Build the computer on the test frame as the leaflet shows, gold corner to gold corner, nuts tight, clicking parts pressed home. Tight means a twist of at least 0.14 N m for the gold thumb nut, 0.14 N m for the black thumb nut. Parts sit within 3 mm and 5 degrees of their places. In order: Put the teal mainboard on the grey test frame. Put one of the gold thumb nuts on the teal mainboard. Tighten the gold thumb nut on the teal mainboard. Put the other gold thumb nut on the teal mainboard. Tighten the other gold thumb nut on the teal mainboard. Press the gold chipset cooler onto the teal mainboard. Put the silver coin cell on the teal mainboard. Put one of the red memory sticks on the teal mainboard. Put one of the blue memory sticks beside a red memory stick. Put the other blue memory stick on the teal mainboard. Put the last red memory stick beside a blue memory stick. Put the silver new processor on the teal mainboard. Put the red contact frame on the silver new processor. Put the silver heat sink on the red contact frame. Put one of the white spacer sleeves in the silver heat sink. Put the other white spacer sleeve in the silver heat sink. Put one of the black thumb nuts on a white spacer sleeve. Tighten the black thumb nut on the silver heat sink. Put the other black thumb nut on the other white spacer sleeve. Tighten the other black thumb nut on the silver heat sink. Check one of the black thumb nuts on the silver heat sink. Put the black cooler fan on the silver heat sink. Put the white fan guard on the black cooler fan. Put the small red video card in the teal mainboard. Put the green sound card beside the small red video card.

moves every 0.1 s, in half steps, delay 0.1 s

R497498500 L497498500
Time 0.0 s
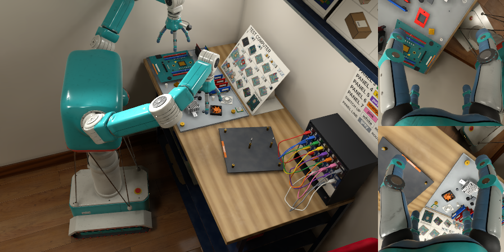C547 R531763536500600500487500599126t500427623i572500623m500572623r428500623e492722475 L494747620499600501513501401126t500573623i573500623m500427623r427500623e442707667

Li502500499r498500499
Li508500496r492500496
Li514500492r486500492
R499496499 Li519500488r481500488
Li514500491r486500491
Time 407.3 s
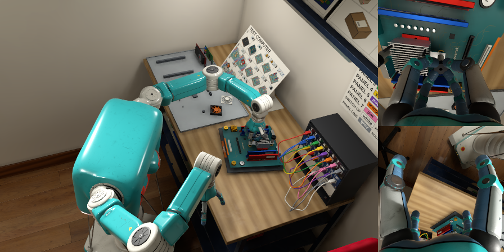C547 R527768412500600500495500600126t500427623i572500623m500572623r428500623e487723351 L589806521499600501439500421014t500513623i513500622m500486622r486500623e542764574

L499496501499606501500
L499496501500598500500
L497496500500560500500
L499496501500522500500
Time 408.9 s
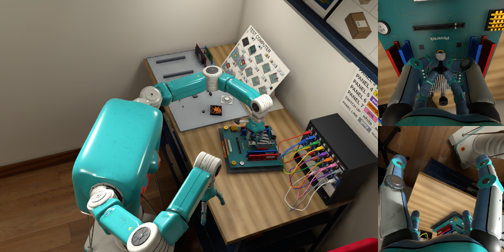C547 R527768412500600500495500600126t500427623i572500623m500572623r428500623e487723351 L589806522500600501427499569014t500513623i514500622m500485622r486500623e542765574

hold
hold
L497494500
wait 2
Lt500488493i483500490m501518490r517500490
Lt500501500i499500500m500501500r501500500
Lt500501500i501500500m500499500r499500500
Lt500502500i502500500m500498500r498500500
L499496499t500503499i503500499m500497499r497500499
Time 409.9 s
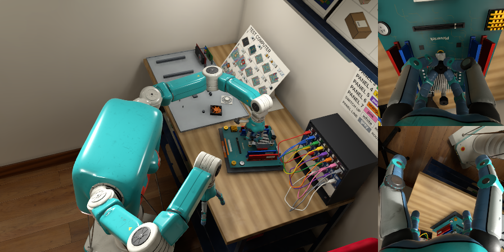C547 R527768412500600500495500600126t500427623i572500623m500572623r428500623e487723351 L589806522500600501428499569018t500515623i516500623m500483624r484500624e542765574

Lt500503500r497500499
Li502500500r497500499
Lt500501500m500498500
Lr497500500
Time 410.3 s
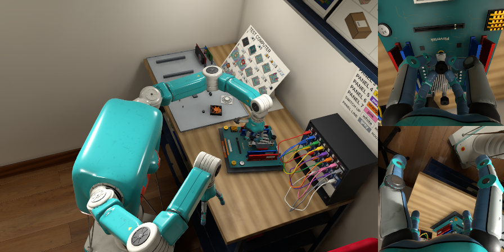C547 R526768412500600500495500600126t500427623i572500623m500572623r428500623e487723351 L589806521500600501428499570024t500518623i518500622m500481622r482500623e542765574

Lr497500500
hold
Lr497500500
Lm500499500
L500486503t500503500i502500500m500497500r494500500
L500464503i503500501m500496501r493500501
L500446500t500502501m500498501r496500501
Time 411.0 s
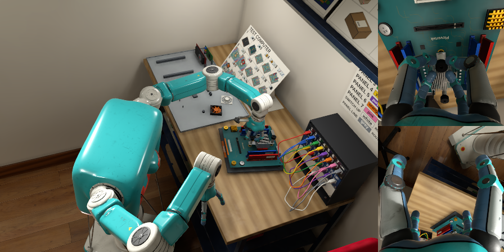C547 R527768412500600500495500600126t500427623i572500623m500572623r428500623e487723351 L589804521500600502428499570028t500520622i519500622m500479623r479500622e542764574

L500436500499498501500t500501501m500500501r500500501
Re501500501 L511442500500484500500m500501500r502500500e503460486
L531460503500462500500e504456476
L545482505500446500500e510480470
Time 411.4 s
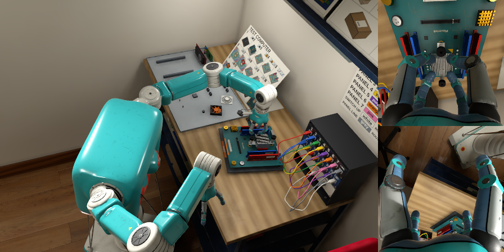C547 R526768412500600500495500600126t500427623i572500623m500572623r428500623e487723351 L592792521499600501422499563030t500521623i521500623m500478623r477500623e542757571

L552504507500438500500e514500466
L554516505501434499500
L555520504501432499500
L555516504500434497500
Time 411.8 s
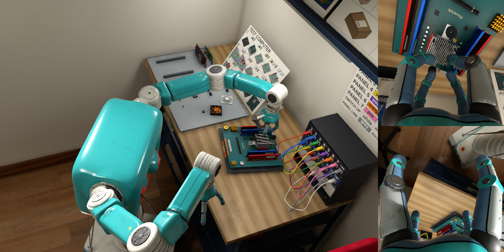C547 R526768412500600500495500600126t500427623i572500623m500572623r428500623e487723351 L603793523499600501402499519030t500521623i521500623m500478623r478500623e545755563

L551514505500438497500
L541516504500450497500
L527524504501468499500
L514522503500482500500
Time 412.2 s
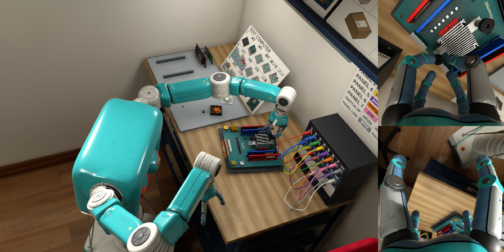C547 R527768412500600500495500600126t500427623i572500623m500572623r428500623e487723351 L614798524500600501403500477030t500521623i521500623m500478623r478500623e549756552

L504510501
hold
hold
hold
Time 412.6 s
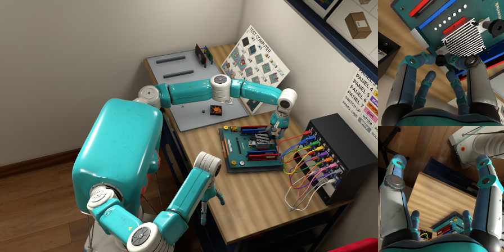C547 R526768412500600500495500600126t500427623i572500623m500572623r428500623e487723351 L615800524499600500404500472030t500521623i521500623m500478623r478500623e549758550

L499510501
L499522501
L499522501501500499500
L499516499
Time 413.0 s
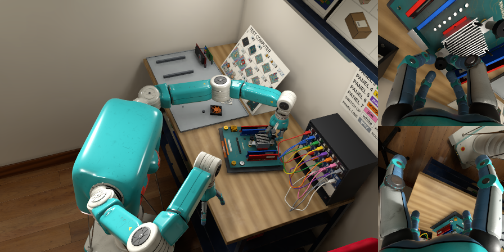C547 R527768412500600500495500600126t500427623i572500623m500572623r428500623e487723351 L615804524500600500404500472030t500521623i521500623m500478623r478500623e549759551

L497508500
hold
hold
Lt500495500i496500500m500504500r504500500
Lt500494500i495500500m500505500r505500500
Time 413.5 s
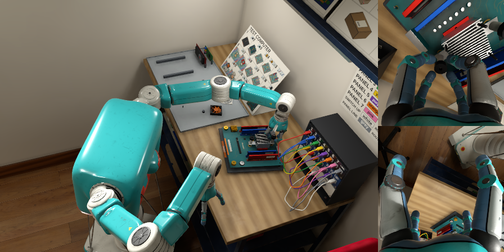C547 R527768412500600500495500600126t500427623i572500623m500572623r428500623e487723351 L615806524500600501404500472030t500521623i521500623m500478623r478500623e549761552

Lt500494500i494500500m500505500
Lt500494500i494500500m500506500r505500500
Lt500494500i494500500m500506500r505500500
Lt500499499i499500499m500501499r505500500
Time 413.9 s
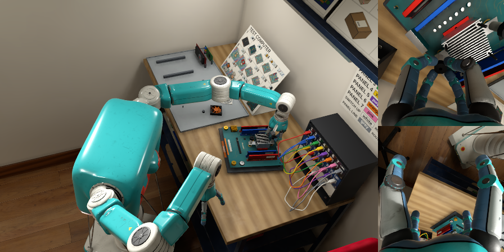C547 R527768412500600500495500600126t500427623i572500623m500572623r428500623e487723351 L615806524500600501404500472019t500515624i516500624m500483624r483500623e549761552

Lt500494497i491500496m500509496r507500497
Lt500484491i478500487m500522487r520500488
Lt500476485i468500477m500532478r529500478
Lt500475483i466500474m500533475r531500476
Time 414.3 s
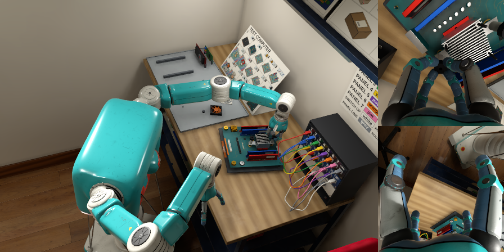C547 R527768412500600500495500600126t500427623i572500623m500572623r428500623e487723351 L615806524500600501404500472015t500513623i514500623m500485623r486500623e549761552

L500496500499504499500
L500496500499522499500i467500475
L500496500500540500500i468500475
L500496500500550500500
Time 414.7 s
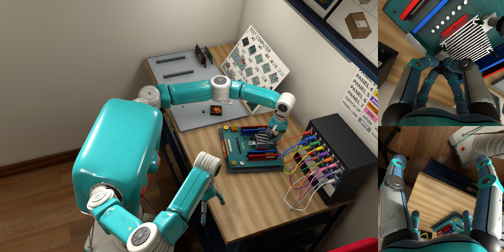C547 R526768412500600500495500600126t500427623i572500623m500572623r428500623e487723351 L615806524500600500401500484014t500513623i513500623m500485623r486500622e549761552

L500494500500552500500
L500496500500554500500
L500496500500552500500
L499496501501534499500
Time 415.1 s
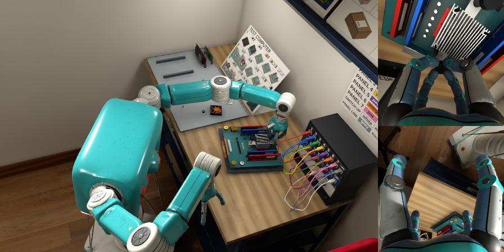C547 R526768412500600500495500600126t500427623i572500623m500572623r428500623e487723351 L615806524499600500402499521014t500513623i513500623m500485623r485500623e549761552

Lt500477484i471500478r533500476
L504496504
L504496504499502499500
hold
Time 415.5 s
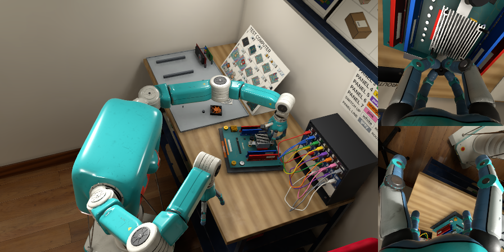C547 R526768412500600500495500600126t500427623i572500623m500572623r428500623e487723351 L615806523500600501405500530013t500511622i510500622m500484623r483500623e549761552

Lt500484490i478500486m500527483r527500483
Lt500494497i492500496m500510496r510500496
Lt500501500i501500500m500499500r499500500
Lt500502500i502500500m500498500r498500500
Lt500502499i502500499m500497499r497500499
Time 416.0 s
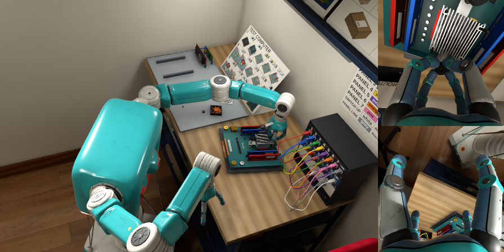C547 R526768412500600500495500600126t500427623i572500623m500572623r428500623e487723351 L615806523500600500405500530017t500513623i513500623m500482624r481500624e549761552

Lt500502499i503500499m500496500r497500500
Lt500505499i505500500r497500500
L500496500t500506499i506500500m500499500r499500500
Lt500504500i505500501r501500500
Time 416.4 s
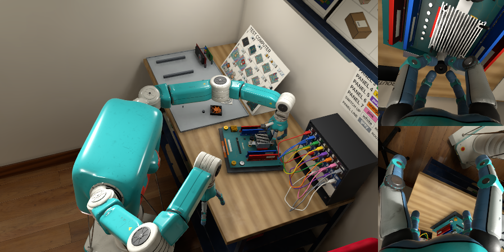C547 R527768412500600500495500600126t500427623i572500623m500572623r428500623e487723351 L615806524500600500405500531026t500518622i518500622m500479623r478500623e549761552

Lt500501501i502500501
hold
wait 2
L499484501
L499472501
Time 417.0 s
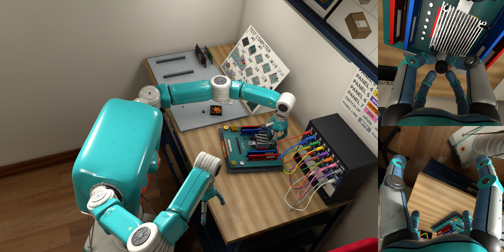C547 R527768412500600500495500600126t500427623i572500623m500572623r428500623e487723351 L616806524500600500405500531028t500520623i521500623m500479623r480500623e549761552

L497470500
L497474500
L497482500
hold
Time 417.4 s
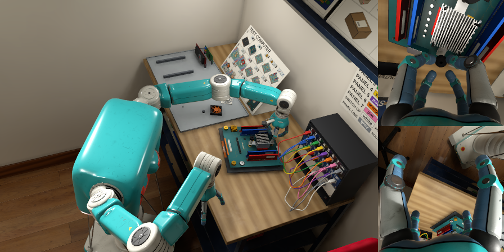C547 R527768412500600500495500600126t500427623i572500623m500572623r428500623e487723351 L616800524500600500405500531028t500520623i521500623m500479623r480500623e549758551

hold
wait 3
L500498500
hold
hold
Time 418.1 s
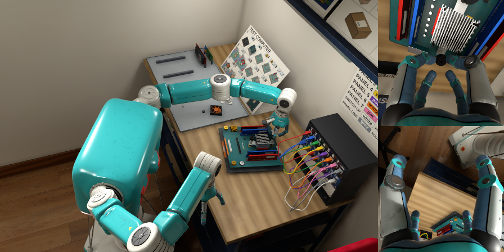C547 R527768412500600500495500600126t500427623i572500623m500572623r428500623e487723351 L615800524500600500405500531028t500520623i521500623m500479623r480500623e549758551

hold
Lt500503501i504500501m500498501r496500501
Lt500515504i517500504m500485504r483500504
Lt500531504i551500500m500467504r449500500
Lt500544500i566500488m500456500r434500488
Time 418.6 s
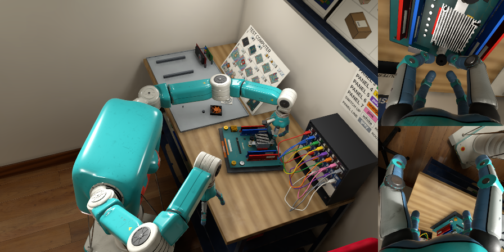C547 R527768412500600500495500600126t500427623i572500623m500572623r428500623e487723351 L616800524500600500405500531036t500525625i526500625m500475625r475500625e549758551

Lt500534497i554500482m500462496r445500482
Lt500522495
Lt500509497i512500491r487500491
Li507500494r494500495
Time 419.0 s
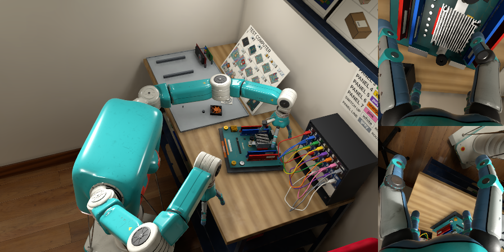C547 R527768412500600500495500600126t500427623i572500623m500572623r428500623e487723351 L616800524500600500405500531124t500569625i589500615m500431625r410500613e549758551

Li506500495
L497484503t500491500m500508500
L496460504500498500500t500488500m500512500
L480452517500484500500t500489499m500511499
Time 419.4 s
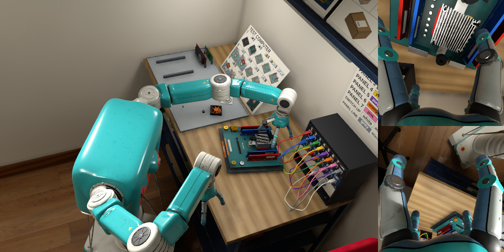C547 R527768412500600500495500600126t500427623i572500623m500572623r428500623e487723351 L616799524500600500405500531126t500570624i595500610m500430624r405500610e549757551

L454468541500462500500t500492499m500510499
L433492565500444500500t500494500m500510500
L423512575500436500500t500495500m500512500
L417522575499432501500t500495500m500512500
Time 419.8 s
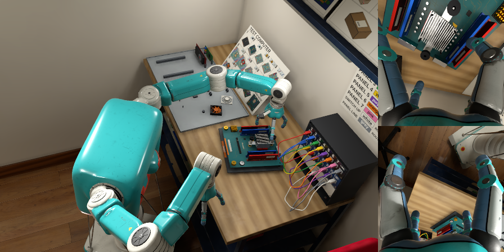C547 R527768412500600500495500600126t500427623i572500623m500572623r428500623e487723351 L607793532500600501400500505099t500557623i596500608m500445623r405500610e544755566

L416526577499430501500t500493500m500510500
L417526578499430501500t500492500m500505500
L418526577499430501500t500492500m500503500
L417526575500430500500t500503500m500502500
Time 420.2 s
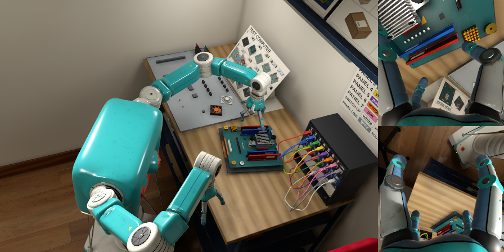C547 R527768412500600500495500600126t500427623i572500623m500572623r428500623e487723351 L588799549500600500411501454079t500549623i596500608m500456623r405500610e530756590

L417526575500432500500t500497500i499500501m500513498r500500499
L417526578499430501500i499500500m500501500r499500499
L417526578499430501500
L420528575500432500500t500497500i501500499
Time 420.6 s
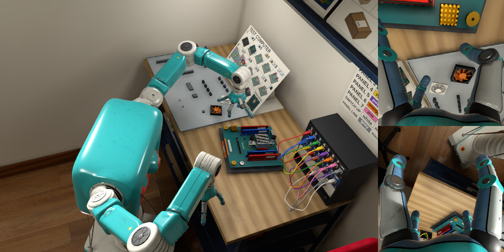C547 R526768412500600500495500600126t500427623i572500623m500572623r428500623e488723351 L570806566500600500447500415068t500545623i596500609m500463623r406500611e509752605

L425530570500438500500i502500498m500497500r497500497
L442534556499452501500i502500498
L466540531499472501500i503500497r497500497
L487534513501488501500i502500498
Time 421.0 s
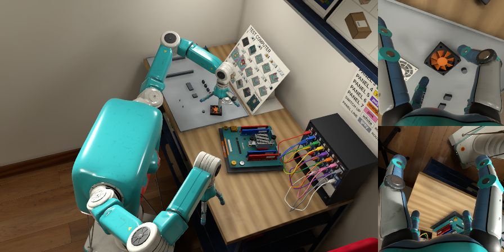C547 R526768412500600500495500600126t500427623i572500623m500572623r428500623e488723351 L554813581500600500490500400071t500543623i593500611m500458623r406500611e490745610

L497514503i502500498
hold
Li502500498
Li502500498
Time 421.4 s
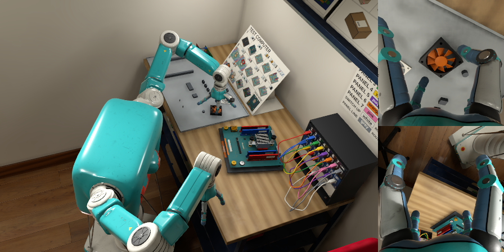C547 R526768412500600500495500600126t500427623i572500623m500572623r428500623e487723351 L552818582499600500496500400071t500543623i592500612m500458623r406500611e489745610

Li502500498
hold
L500498500
hold
L500498500
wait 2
L499510501
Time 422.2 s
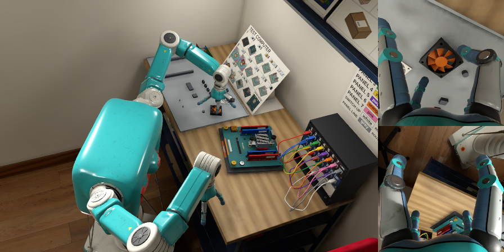C547 R526768412500600500495500600126t500427623i572500623m500572623r428500623e487723351 L553818582499600501495501400071t500543623i590500614m500458623r406500610e489745610

L497524500
L497524500
L499518501
hold
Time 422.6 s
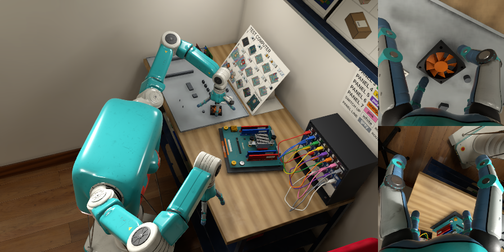C547 R526768412500600500495500600126t500427623i572500623m500572623r428500623e487723351 L553822582499600500495500400071t500543623i590500614m500458623r406500610e490746610

hold
Lt500496500i506500495m500504500r498500498
L499498499t500488500m500512500
Lt500488500m500512500
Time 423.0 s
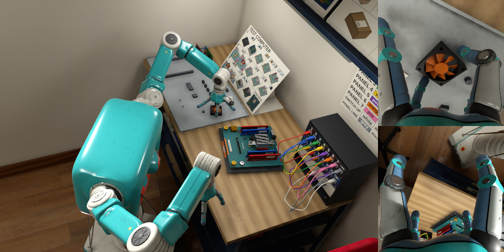C547 R526768412500600500495500600126t500427623i572500623m500572623r428500623e487723351 L553823582499600500495500400067t500540623i592500612m500460623r406500611e491746610

Lt500497500i503500497m500503500
Lt500495498i501500499m500508498r498500498
Lt500489496i498500502m500518494r501500500
Lt500483494i496500503m500525491r503500503
Li494500504r504500503
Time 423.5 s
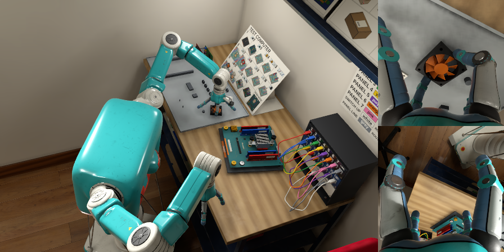C547 R526768412500600500495500600126t500427623i572500623m500572623r428500623e487723351 L553823582499600500495500400055t500534623i593500611m500466623r409500613e491746610

Lt500483494i494500504m500525491r504500503
Li494500504r504500503
Li494500504r505500503
L499492501i494500503r503500502
L499474501i494500503r502500501
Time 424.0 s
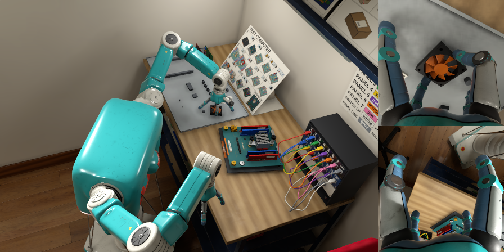C547 R526768412500600500495500600126t500427623i572500623m500572623r428500623e487723351 L553823582499600500495500400054t500533623i584500618m500466623r415500618e491746610

L501452499i494500503r503500502
L508438489
L518434476i496500502
L538444450499496501500
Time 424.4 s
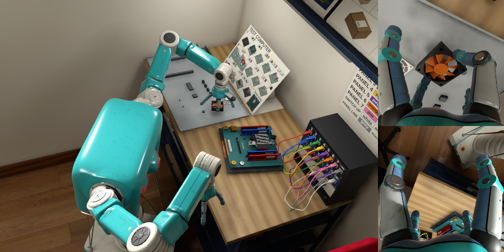C547 R526768412500600500495500600126t500427623i572500623m500572623r428500623e487723351 L554813581500600501495501400054t500533623i578500621m500466623r418500619e490745610

L558458428500494500500r499500499
L567468418500494500500e592530473
L570472415500494500500r500500499
L569472413501494499500r502500501
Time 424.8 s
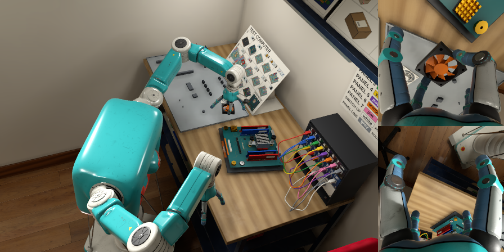C547 R527768412500600500495500600126t500427623i572500623m500572623r428500623e487723351 L567804565499600500499500400054t500533623i576500622m500466623r418500619e505750607

L569474413500494500500r504500502
L570472415499494499500r505500502
L569472413499496499500
L567472415501496499500
